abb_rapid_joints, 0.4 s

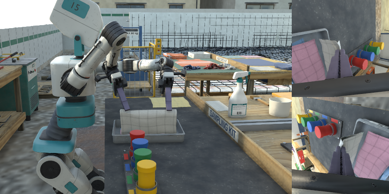R joints 142 23 -117 142 -67 101 96, 289 -271 155, 25 -69 -68, 6 71 -70, 2. L joints 94 -15 -80 46 -67 63 -128, 484 -287 151, -8 -69 -72, -5 -72 69, 2. Torso joints 266. Base. Camera 180 -1650 558, 14 96 -24, 99 -14 0
T_ROB_R: MoveAbsJ [142.3,22.8,-117.1,142.1,-67.1,100.5,96.2], vmax, fine, tool0;
T_ROB_R: g_MoveTo 2.1;
T_ROB_L: MoveAbsJ [93.6,-15.1,-80.1,46.2,-67.1,63.3,-128.1], vmax, fine, tool0;
T_ROB_L: g_MoveTo 2.4;
Set_torso [266.3];
Set_base [0.0,0.0,0.0];

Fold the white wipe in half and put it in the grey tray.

T_ROB_R: MoveAbsJ [142.3,22.8,-117.1,142.0,-66.8,100.6,96.2], vmax, fine, tool0;
T_ROB_R: g_MoveTo 0.0;
T_ROB_L: MoveAbsJ [93.6,-15.0,-80.1,46.2,-67.2,63.2,-128.0], vmax, fine, tool0;
T_ROB_L: g_MoveTo 5.0;
